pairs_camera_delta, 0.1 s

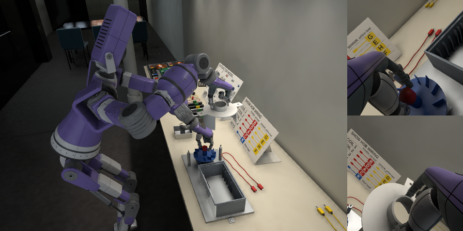R 188 -44 1007, 7 87 49, 94 -23 27, 33, tips 15 14 124, 15 80 125, 7 45 63, -10 43 56. L 158 162 1257, 6 87 50, -99 0 12, 13, tips 4 -27 124, 26 -66 126, 7 -45 70, -10 -42 62. Base. Camera 883, -6 -87 -49

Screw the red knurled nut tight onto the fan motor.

R: position x=+0 y=-1 z=+0 grip=-15 thumb thumb_x=+1 thumb_y=+18 thumb_z=-3 index index_x=+2 index_y=-18 index_z=-3 middle middle_x=+0 middle_y=+0 middle_z=+0 ring ring_x=+0 ring_y=+0 ring_z=+0 | L: position x=+0 y=+0 z=-1 grip=+4 thumb thumb_x=+11 thumb_y=+2 thumb_z=-1 index index_x=-11 index_y=-2 index_z=-1 middle middle_x=+0 middle_y=+0 middle_z=-1 ring ring_x=+0 ring_y=+0 ring_z=+0 | base forward=+0 left=+0 turn_left=+0.0
